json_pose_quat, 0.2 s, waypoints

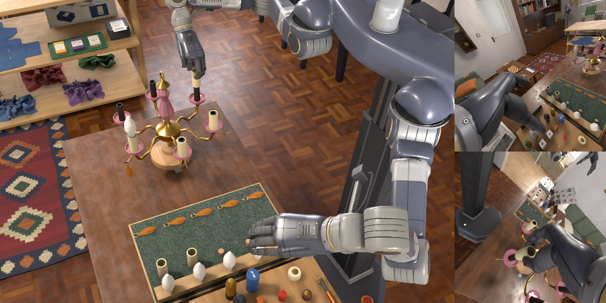R 331 -462 263, 2 -1 -100, 3 100 0, 21, tips 15 29 124, 23 64 125, 6 66 125, -10 43 56, -22 42 51. L 486 309 432, -7 -41 -91, -85 50 -16, 96, tips 15 12 123, 21 -106 124, 4 -106 125, -13 -107 122, -28 -104 102. Base. Camera 830 738 1217, -32 -62 -72, -89 45 0
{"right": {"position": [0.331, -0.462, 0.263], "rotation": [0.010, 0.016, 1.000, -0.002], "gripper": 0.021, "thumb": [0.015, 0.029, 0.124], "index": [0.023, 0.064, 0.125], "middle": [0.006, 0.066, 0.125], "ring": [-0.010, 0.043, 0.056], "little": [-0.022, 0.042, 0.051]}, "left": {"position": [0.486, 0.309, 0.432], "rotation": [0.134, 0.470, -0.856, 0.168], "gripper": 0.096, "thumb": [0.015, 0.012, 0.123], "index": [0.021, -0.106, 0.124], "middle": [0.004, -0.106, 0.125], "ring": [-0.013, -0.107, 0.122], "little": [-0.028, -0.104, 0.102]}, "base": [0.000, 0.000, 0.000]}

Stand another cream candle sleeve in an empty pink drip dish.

{"right": {"position": [0.331, -0.462, 0.258], "rotation": [0.009, 0.016, 1.000, -0.002], "gripper": 0.006, "thumb": [0.016, 0.041, 0.121], "index": [0.022, 0.058, 0.123], "middle": [0.006, 0.059, 0.123]}, "left": {"position": [0.486, 0.308, 0.432], "rotation": [0.134, 0.470, -0.856, 0.169]}}
